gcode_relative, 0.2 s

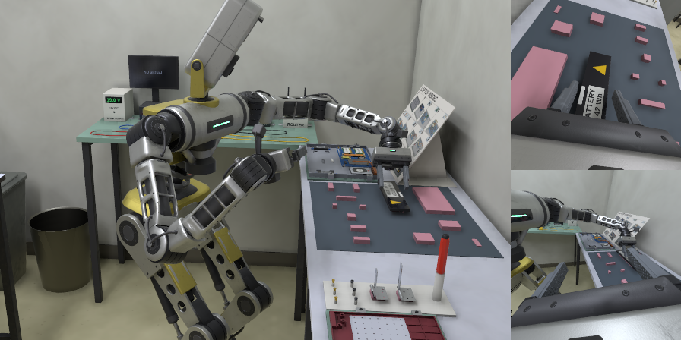R 367 -81 1008, -22 97 -8, 90 23 36, 110. L 524 316 851, 40 -65 -65, -85 -53 0, 63. Base. Camera 1055 -1197 1415, -54 78 -32, 82 57 2

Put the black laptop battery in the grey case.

T2 G91 G1 X-1.0 Y0.1 Z-2.7
